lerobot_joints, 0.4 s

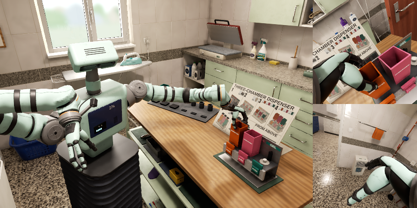R joints 11 126 36 144 -119 100 -78, 350 -261 339, 43 20 -88, 59 -80 11, 81, tips 13 -10 103, 18 89 104, 3 90 105. L joints 49 65 -19 98 83 -127 136, 557 425 195, 24 -11 -96, -41 -91 0, 48, tips 14 -9 105, 18 -70 105, 3 -69 106. Torso joints 273. Base. Camera 853 -536 760, -59 69 -43, 77 64 -3
{"right_j1.pos": 10.5, "right_j2.pos": 126.2, "right_j3.pos": 35.9, "right_j4.pos": 144.0, "right_j5.pos": -119.3, "right_j6.pos": 99.8, "right_j7.pos": -77.9, "right_grip.pos": 100, "right_thumb_x.pos": 12.6, "right_thumb_y.pos": -10.3, "right_thumb_z.pos": 103.3, "right_index_x.pos": 17.8, "right_index_y.pos": 89.0, "right_index_z.pos": 104.3, "right_middle_x.pos": 3.4, "right_middle_y.pos": 89.6, "right_middle_z.pos": 105.3, "left_j1.pos": 48.9, "left_j2.pos": 64.8, "left_j3.pos": -19.3, "left_j4.pos": 98.3, "left_j5.pos": 83.3, "left_j6.pos": -127.3, "left_j7.pos": 136.0, "left_grip.pos": 59, "left_thumb_x.pos": 14.2, "left_thumb_y.pos": -9.1, "left_thumb_z.pos": 105.2, "left_index_x.pos": 17.8, "left_index_y.pos": -69.5, "left_index_z.pos": 105.3, "left_middle_x.pos": 2.5, "left_middle_y.pos": -69.0, "left_middle_z.pos": 106.2, "t1.pos": 272.8, "forward.pos": 0.0, "left.pos": 0.0, "turn_left.pos": 0.0}

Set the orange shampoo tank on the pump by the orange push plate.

{"right_j1.pos": 10.5, "right_j2.pos": 126.2, "right_j3.pos": 36.0, "right_j4.pos": 144.0, "right_j5.pos": -119.2, "right_j6.pos": 99.7, "right_j7.pos": -77.8, "right_grip.pos": 100, "right_thumb_x.pos": 12.6, "right_thumb_y.pos": -10.3, "right_thumb_z.pos": 103.3, "right_index_x.pos": 17.8, "right_index_y.pos": 89.0, "right_index_z.pos": 104.3, "right_middle_x.pos": 3.4, "right_middle_y.pos": 89.6, "right_middle_z.pos": 105.3, "left_j1.pos": 48.1, "left_j2.pos": 64.7, "left_j3.pos": -19.3, "left_j4.pos": 98.5, "left_j5.pos": 82.4, "left_j6.pos": -126.4, "left_j7.pos": 135.8, "left_grip.pos": 41, "left_thumb_x.pos": 13.3, "left_thumb_y.pos": -11.9, "left_thumb_z.pos": 104.8, "left_index_x.pos": 17.8, "left_index_y.pos": -69.9, "left_index_z.pos": 105.2, "left_middle_x.pos": 2.7, "left_middle_y.pos": -69.4, "left_middle_z.pos": 105.7, "t1.pos": 272.8, "forward.pos": 0.1, "left.pos": -0.1, "turn_left.pos": 0.0}
